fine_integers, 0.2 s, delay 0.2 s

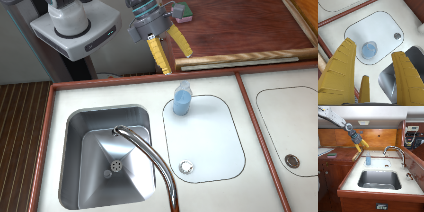R 598 -29 1071, 62 -3 -79, 34 -89 31, 77. Camera 825 -386 1526, -32 42 -85, 78 62 1
59810,-2872,107096,27302,6486,9281,7652

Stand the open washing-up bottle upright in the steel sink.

60551,-3012,105932,27292,6491,9284,6564
